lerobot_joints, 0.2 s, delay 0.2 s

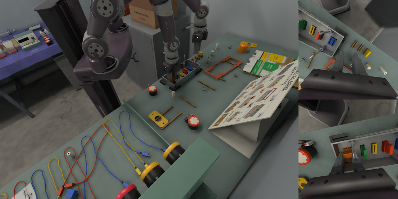R joints -14 33 26 110 -1 11 62, 380 -108 38, 0 0 -100, 74 68 0, 26. L joints -15 47 15 71 0 47 -10, 541 64 100, 0 1 -100, 42 91 0, 27. Torso joints 761. Base. Camera 350 -757 618, -13 64 -75, 99 4 -13
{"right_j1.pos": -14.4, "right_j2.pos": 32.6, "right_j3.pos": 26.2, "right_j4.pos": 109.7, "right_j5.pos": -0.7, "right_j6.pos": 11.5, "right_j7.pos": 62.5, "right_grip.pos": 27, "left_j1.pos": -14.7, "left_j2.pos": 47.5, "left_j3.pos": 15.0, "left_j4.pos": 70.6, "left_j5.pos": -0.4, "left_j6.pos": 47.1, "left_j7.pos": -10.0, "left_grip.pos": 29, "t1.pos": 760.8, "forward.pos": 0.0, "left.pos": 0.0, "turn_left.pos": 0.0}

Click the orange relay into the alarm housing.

{"right_j1.pos": -14.3, "right_j2.pos": 32.8, "right_j3.pos": 26.2, "right_j4.pos": 109.5, "right_j5.pos": -0.6, "right_j6.pos": 11.5, "right_j7.pos": 62.4, "right_grip.pos": 43, "left_j1.pos": -14.8, "left_j2.pos": 47.3, "left_j3.pos": 15.1, "left_j4.pos": 70.8, "left_j5.pos": -0.4, "left_j6.pos": 46.9, "left_j7.pos": -10.0, "left_grip.pos": 29, "t1.pos": 761.3, "forward.pos": 0.0, "left.pos": 0.0, "turn_left.pos": 0.0}
